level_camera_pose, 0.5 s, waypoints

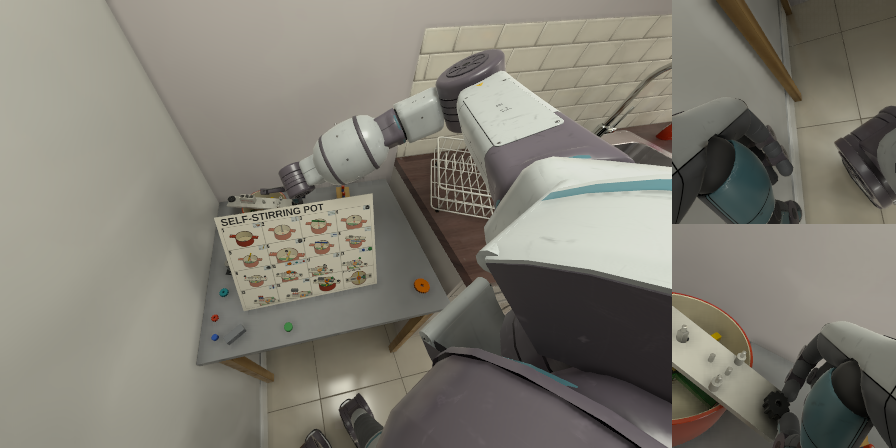R -137 643 623, 0 100 4, -6 -4 100, 3, tips 21 40 132, 28 72 134, 9 55 87. L -201 970 -177, 27 89 -36, 53 -45 -72, 30, tips 21 -33 153, 30 -83 154, 6 -83 155. Base. Head -36 51. Camera 1531, 0 78 63, 100 0 0
R466661406500600504494496600003t500500500i500500500m500500500 L450743206527589464553455428030t500500500i500500500m500500500 B500500500 E500500

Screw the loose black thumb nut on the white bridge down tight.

R465660406500600504494496600015t498494501i503509502m500500499 Li500499500
